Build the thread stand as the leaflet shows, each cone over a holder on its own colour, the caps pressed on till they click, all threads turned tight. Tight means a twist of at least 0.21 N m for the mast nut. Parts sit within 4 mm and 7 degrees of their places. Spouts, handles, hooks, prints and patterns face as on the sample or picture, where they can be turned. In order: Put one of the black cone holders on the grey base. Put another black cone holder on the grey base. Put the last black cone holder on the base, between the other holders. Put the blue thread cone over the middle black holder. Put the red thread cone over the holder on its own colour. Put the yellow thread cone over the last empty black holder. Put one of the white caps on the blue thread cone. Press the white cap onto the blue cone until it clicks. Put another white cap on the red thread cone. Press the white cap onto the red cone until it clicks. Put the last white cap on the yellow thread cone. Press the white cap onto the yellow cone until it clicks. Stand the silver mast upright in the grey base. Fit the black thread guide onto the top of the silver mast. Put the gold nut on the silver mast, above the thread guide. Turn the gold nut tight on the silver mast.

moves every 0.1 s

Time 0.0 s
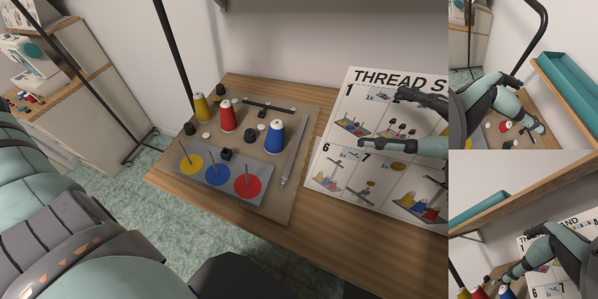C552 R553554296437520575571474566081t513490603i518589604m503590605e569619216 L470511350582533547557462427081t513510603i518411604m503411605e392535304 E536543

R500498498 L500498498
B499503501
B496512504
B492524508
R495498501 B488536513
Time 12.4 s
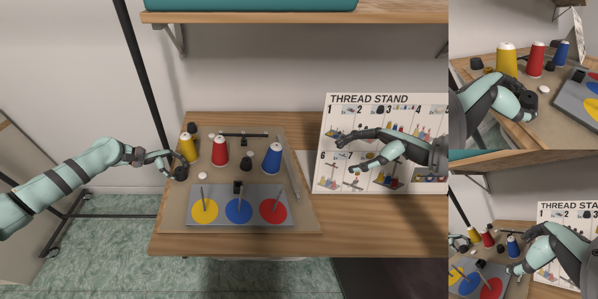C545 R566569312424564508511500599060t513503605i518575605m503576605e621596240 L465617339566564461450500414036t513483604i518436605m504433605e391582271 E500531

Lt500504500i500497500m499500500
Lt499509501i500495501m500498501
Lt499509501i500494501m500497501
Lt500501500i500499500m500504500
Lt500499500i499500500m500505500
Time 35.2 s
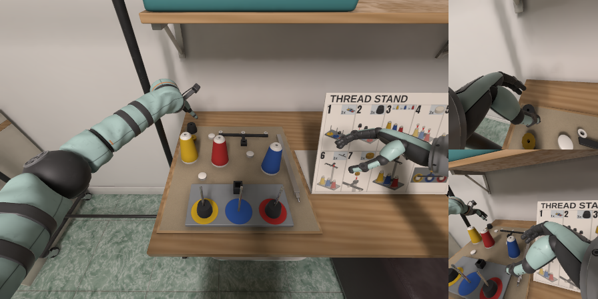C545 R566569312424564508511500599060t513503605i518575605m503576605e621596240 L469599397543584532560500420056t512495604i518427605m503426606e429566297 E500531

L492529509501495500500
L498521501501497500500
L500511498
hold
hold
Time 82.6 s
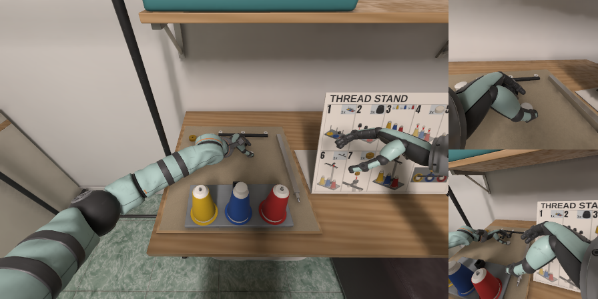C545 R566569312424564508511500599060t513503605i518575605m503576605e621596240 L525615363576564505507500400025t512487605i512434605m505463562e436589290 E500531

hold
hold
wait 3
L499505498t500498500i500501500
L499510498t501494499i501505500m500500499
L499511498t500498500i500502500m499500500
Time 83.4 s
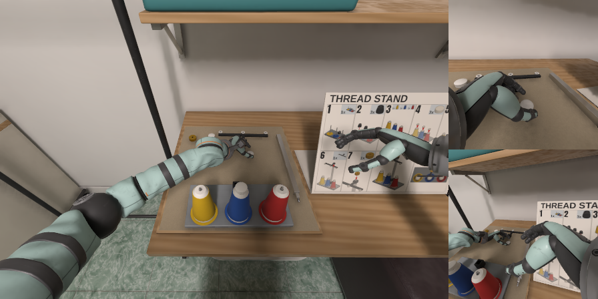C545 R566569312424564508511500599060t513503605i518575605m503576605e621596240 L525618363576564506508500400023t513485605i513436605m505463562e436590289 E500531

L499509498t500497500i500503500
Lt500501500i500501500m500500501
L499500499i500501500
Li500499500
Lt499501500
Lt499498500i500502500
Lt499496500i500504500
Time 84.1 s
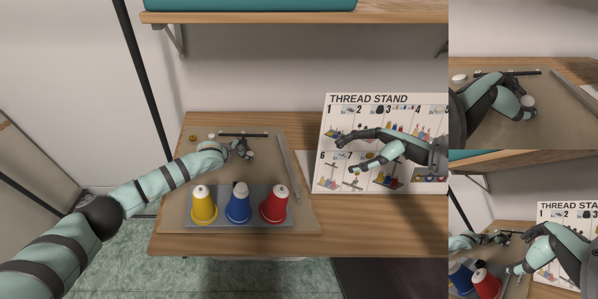C545 R566569312424564508511500599060t513503605i518575605m503576605e621596241 L525621363576564506508500400020t513483604i513438605m505463563e437591288 E500531

Lt499495500
Li500505500
Lt499495500i500505500
Li500505500
L499498498t499498499i500504499
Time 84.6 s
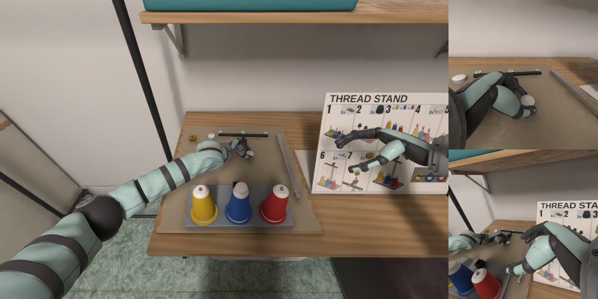C545 R566569312424564508511500599060t513503605i518575605m503576605e621596241 L525621363576564506508500400015t514479605i513440606m505463563e437591288 E500531

L500490494500501500500t499494498i500508498m500500498e496495503
L501480488500502500500t500491498i501510498m500500497e492493503
L503473477500503500500t501494499i501505499e488496501
L505470466500504500500t501495499i500503499m500500497e486498499
L506469460500505500500i500504499e487499498
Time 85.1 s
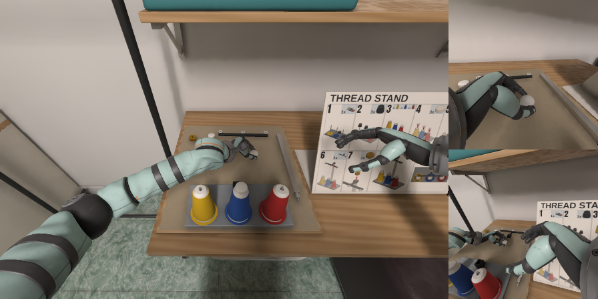C545 R566569312424564508511500599060t513503605i518575605m503576605e621596240 L527611353576565503504500400013t513478604i513442605m505463559e431590288 E500531

L506469459500505500500t500494499i500506499m500500497e489497499
L506470458500505500500t501493499i501508499
L506469458500505500500t501492498i501509498m500500497
L507469458499505500500t501491498i501509498
L507469459499505499500t501490497i502510497m500500498
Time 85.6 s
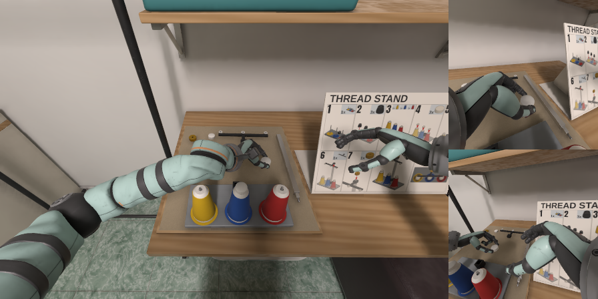C545 R566569312424564508511500599060t513503605i518575605m503576605e621596240 L530595331576565497496500400013t513478604i513442605m505463555e427588288 E500531

L507471459500505499500m500499498
L506472459500505500500e503488507
L506476460500505500500i501510498
L506483463500505500500
L504496474499504500500
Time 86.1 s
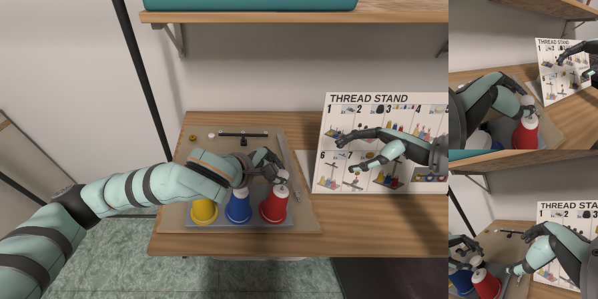C545 R566569312424564508511500599060t513503605i518575605m503576605e621596241 L534582308576564490487501401013t513478604i513442605m505462553e429584291 E500531

L501507486t500492499i500509498m500500499
L500507494500501500500t500493499i500508498
L500502498500501500500t500497500i500504499m500500501
hold
Lt501496499m500500502
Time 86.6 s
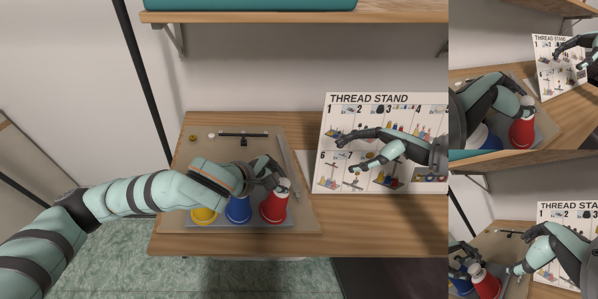C545 R566569312424564508511500599060t513503605i518575605m503576605e621596241 L535585306576564489485500401014t513479605i512442605m505462554e429586290 E500531

Lt501495499m500501502
hold
hold
L499501499
L499504498
L499505498499500499500
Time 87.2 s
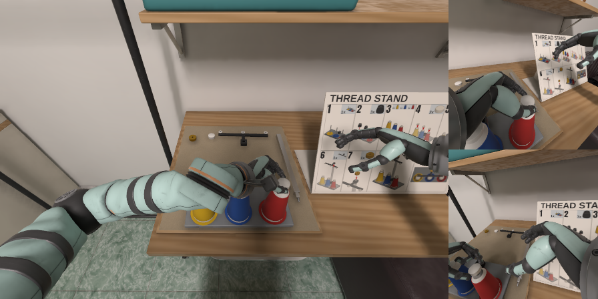C545 R566569312424564508511500599060t513503605i518575605m503576605e621596241 L534586306576564489485500401014t513479604i512442605m505463555e429587289 E500531

L499505499
L499505499500500500500
L499504499
hold
hold
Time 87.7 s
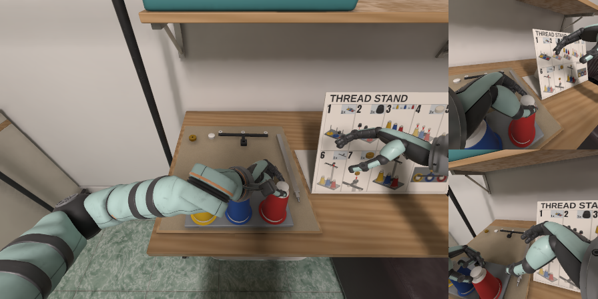C545 R566569312424564508511500599060t513503605i518575605m503576605e621596241 L534589306576564488485499401013t514479604i513442605m505463555e429589288 E500531

hold
Lt500498500i501502500
L499499499500499500500t500499500i500501500
Lt500501500i500499500
L499497499500500500500t500502500i500498500
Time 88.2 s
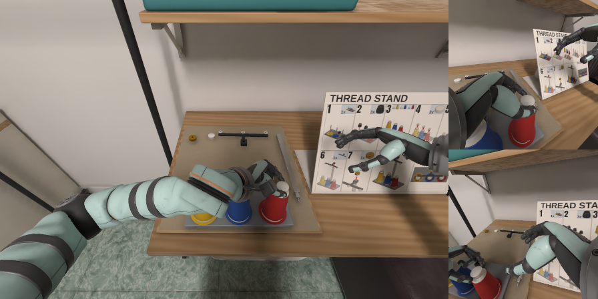C545 R566569312424564508511500599060t513503605i518575605m503576605e621596241 L534589306576564489486499401015t513479605i513441605m505463556e429589288 E500531

L499490498t500502500i500497500
L499484496t500503500i500497500
L498488488t500505500i500496500m500500503
L497495483m500500505
L497501486m500500505
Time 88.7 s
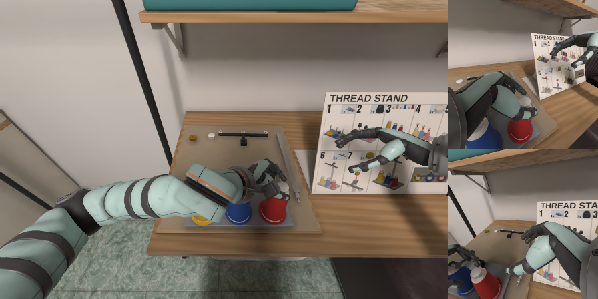C545 R566569312424564508511500599060t513503605i518575605m503576605e621596241 L534585302576564489486499401022t513484605i513436606m505464558e430588289 E500531

L498505492
L499507496m500500502
L499508498
L500510499m500500501
L500511500
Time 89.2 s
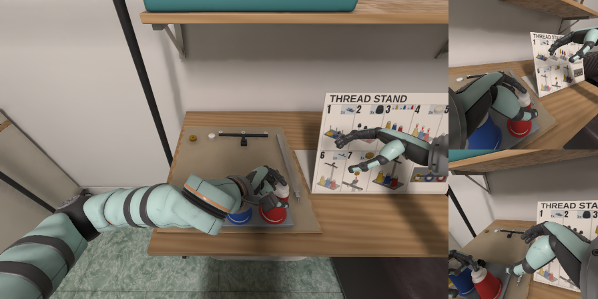C545 R566569313424564509511500599060t513503605i518575605m503576605e621596241 L534587301576564489486501401024t513485605i516434606m505464562e429591288 E500531

L501510500i496502500
hold
L502509500i494503500
hold
L502507500t500501500
L502498500497501502500
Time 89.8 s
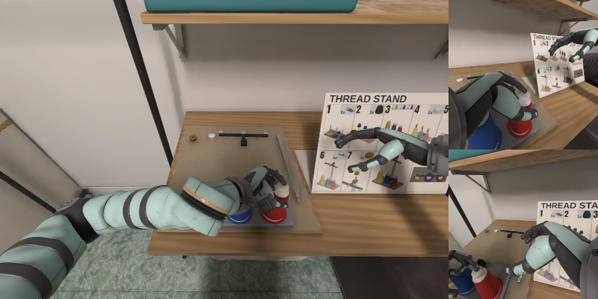C544 R566569313424564508511500599060t513503605i518575605m503576605e621596242 L533587301577563490486502401025t513486605i517434606m505464562e429591288 E500531

L501488501i494503499e503486508
L496483508498498501500i495503499e499482509
L489483517499495500500i499500500
L482494528499494500500i501498500
L478505538500493500500
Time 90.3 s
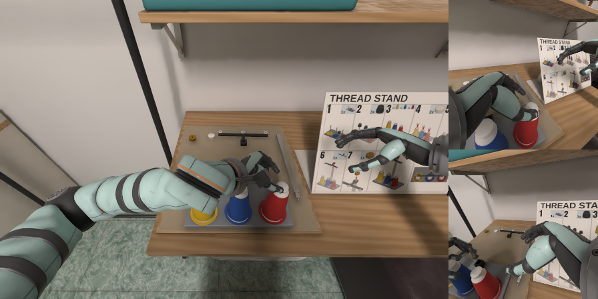C545 R566569312424564509511500599060t513503605i518575605m503576605e621596241 L529582308577564493491499400024t513486605i512436605m505464562e426585290 E500531

L476511542500492500500
L476513543500492500500
L476513542500492500500
L476512541501491500500
L477512542501491500500
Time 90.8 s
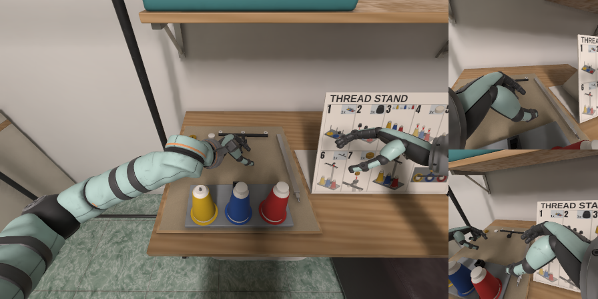C545 R566569312424564508511500599060t513503605i518575605m503576605e621596240 L517589333577564504506499400025t513486605i512435605m505464562e418587286 E500531

L477512542501492500500e494498499
L476512542501492500500
L476512542500491500500
L476513542500491500500
L477512541501492500500
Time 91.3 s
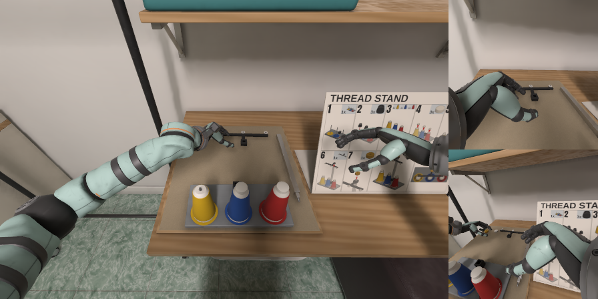C545 R566569312424564508511500599060t513503605i518575605m503576605e621596240 L506596355575564514519499402025t513486605i512435605m505464562e416586286 E500531

L478512541501492500500
L478513541500491501500
L478513540500491500500e513493508
L480514537501492500500
L482518532501493500500
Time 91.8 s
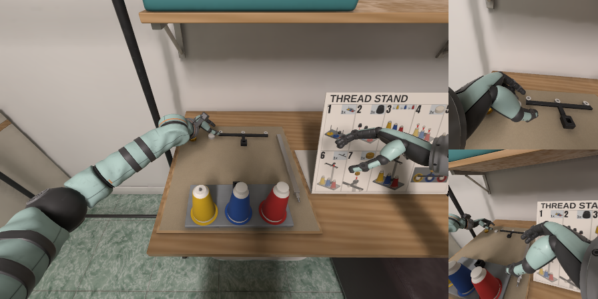C545 R566569312424564509511500599060t513503605i518575605m503576605e621596240 L493605380572564527535500406025t513486605i512435605m505464562e421584289 E500531

L485520527500493500500
L491521516500494500500
L497519505501496501500
L499511500
L500502498500499500500
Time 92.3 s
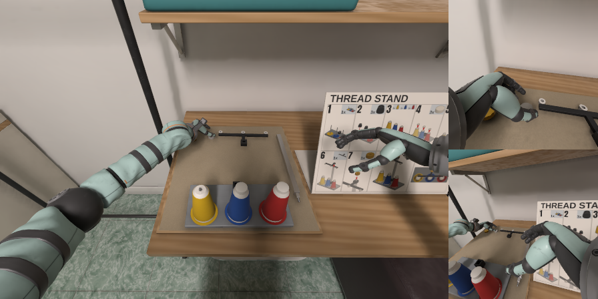C545 R566569312424564508511500599060t513503605i518575605m503576605e621596240 L488615388569565532542500409025t513486605i512435605m505464562e428586290 E500531

L500499498
hold
hold
hold
hold
L499504498t500498500i501501500
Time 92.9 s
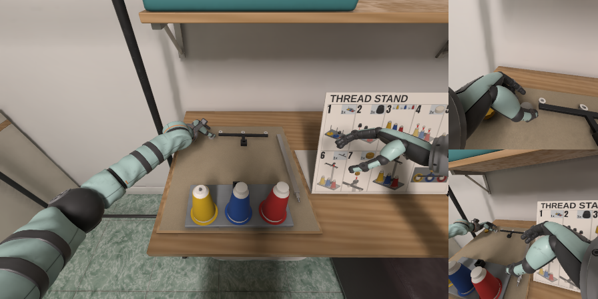C545 R566569312424564508511500599060t513503605i518575605m503576605e621596240 L488616388569564533543500410025t513486605i512435605m505464562e428586290 E500531

L499509498t500494499i501505499m500500499
L499511498t500498500i500502500m500500501
L500509498t500497500i500502500m500500501
L500505498t500494499i500505500m500500499
L499500498t500501500i500500501m499500500
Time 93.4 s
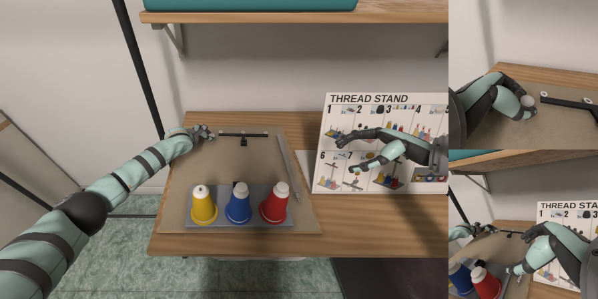C545 R566569312424564508511500599060t513503605i518575605m503576605e621596240 L488621388569564533543500410017t514481604i513439605m505464562e429588289 E500531

Lt499502500i500499500m499500500
Li499498500m500500501
Lt499498500i499503500
Lt499496500
L499499499500499500500i500505500
Lt500496500i500506500
L499500498500500500500t500499500i500503499
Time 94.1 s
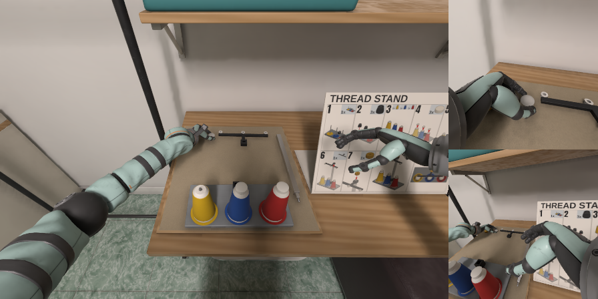C545 R566569312424564508511500599060t513503605i518575605m503576605e621596240 L488621388569564534544500410015t513479604i513441606m505464563e429588289 E500531

Lt500495499i501507498m500500499
L500498497500501500500t500492498i501511497m500500497
L500490494500502500500t500490497i501511497
L499482487500504500500t500492498i501509498m500500497
L498477474500508499500t500495499i500505499m500500497e472494495
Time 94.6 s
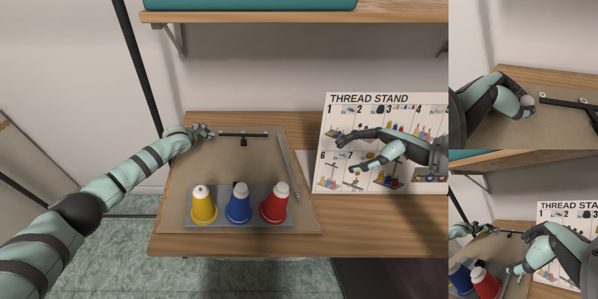C545 R566569312424564508511500599060t513503605i518575605m503576605e621596240 L488617385570565531541500409013t513478604i513443605m505464560e426588288 E500531

L498475462500511499500t500496499i500504499
L498475456500513500500t500494499i500505499m500500497
L499476455500513500500t500493499i501507499
L499476455499513500500t500492498m500500497
L499476454499513500500t501491498i502509498
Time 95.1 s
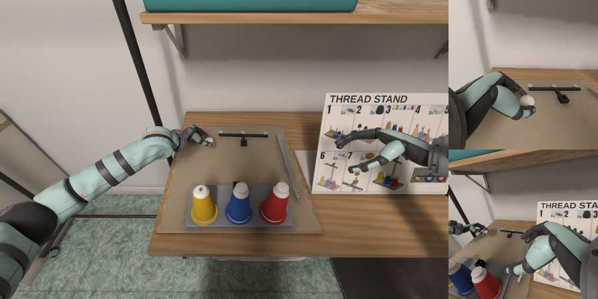C545 R566569312424564508511500599060t513503605i518575605m503576605e621596240 L488606366574565518523501403013t513478604i513443605m505463556e406585282 E500531

L499476454499513499500t501490498i502510498m500499498e470483489
L499476454499514499500
L499476454500514500500m500499499
L500475454500513500500
L500476454499513500500
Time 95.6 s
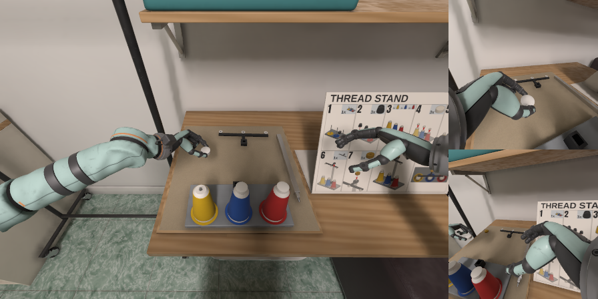C545 R566569312424564508511500599060t513503605i518575605m503576605e621596240 L487594340576565500499501400013t513478604i514443605m505462553e392576275 E500531

L500476455499514499500
L499477455500513499500
L499479456500512500500
L500483457499512500500
L500489461499511500500
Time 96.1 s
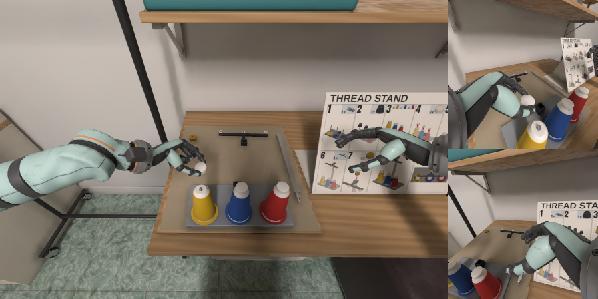C545 R566569312424564508511500599060t513503605i518575605m503576605e621596241 L487583316574565483477501403013t513478604i514443605m505462553e382565268 E500531

L500500474500509499500
L500509487500507499500
L500508495t502492498i500508498
L500502498499502500500t502495499i500504499
L500499499t501496499i499503499m500500501
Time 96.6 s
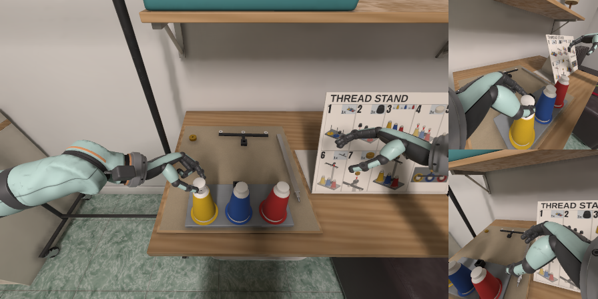C545 R566569312424564508511500599060t513503605i518575605m503576605e622596241 L487585306572564473465500406014t514478604i513443605m505462553e380565265 E500531

Lm500501502
Li500504499
Lt500496499m500500502
hold
hold
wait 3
